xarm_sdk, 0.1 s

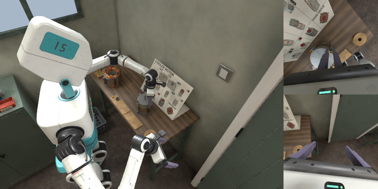R 490 -297 1021, 61 3 -79, 4 -100 0, 128. L 525 131 929, 0 0 -100, -33 -95 0, 18. Camera 243 -632 1891, 19 65 -73, 96 -28 0
right.set_servo_cartesian([489.6, -296.8, 1021.5, 179.9, -37.5, 2.6])
right.set_gripper_position(850)
left.set_servo_cartesian([524.8, 130.9, 928.7, 179.8, 0.1, -19.1])
left.set_gripper_position(120)

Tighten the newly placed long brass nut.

right.set_servo_cartesian([489.7, -296.9, 1021.3, 179.9, -37.5, 2.6])
left.set_servo_cartesian([524.7, 131.1, 928.9, 179.8, 0.1, 8.9])
